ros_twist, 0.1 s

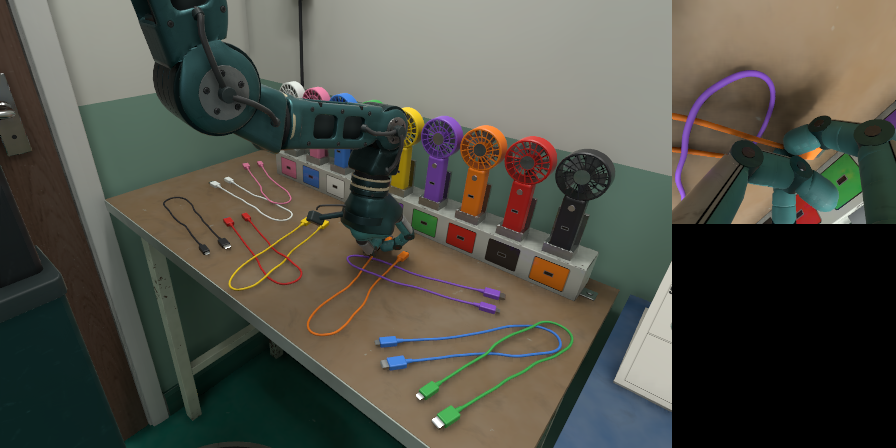R 414 -51 11, 43 8 -90, 88 17 43, 15, tips 0 29 104, 8 5 133, -8 4 133. Base. Camera -111 -419 439, 64 58 -50, 68 -73 1

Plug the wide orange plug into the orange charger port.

twist: {linear: {x: 0.001, y: -0.055, z: 0.127}, angular: {x: 0.00, y: 0.00, z: 0.00}}
gripper: {position: 0.000}
thumb: {thumb_x: 0.000, thumb_y: 0.000, thumb_z: 0.000}
index: {index_x: 0.000, index_y: 0.000, index_z: 0.000}
middle: {middle_x: 0.000, middle_y: 0.000, middle_z: 0.000}
cmd_vel: {linear: {x: 0.000, y: 0.000}, angular: {z: 0.00}}
